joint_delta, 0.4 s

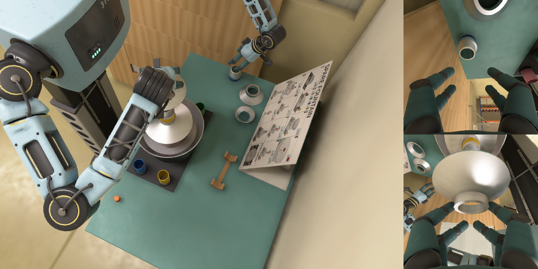R joints 55 38 -55 131 99 -82 -123, 271 9 426, -31 56 -77, -88 -48 0, 51, tips 19 -32 131, 19 35 131, -19 12 126, -19 -12 127. L joints 79 47 -123 70 -75 77 -79, 388 378 140, -48 7 -88, -14 -99 0, 56, tips 19 36 131, 19 -36 131, -19 -36 131, -19 36 131. Torso joints 859. Base. Camera 570 -400 1143, -16 38 -91, 91 42 1

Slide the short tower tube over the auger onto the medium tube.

R420519436486410546419485t500515497i500476495m500500500r500500500 L420467502419499457448501t500500500i500500500m500500500r500501500 B500500500
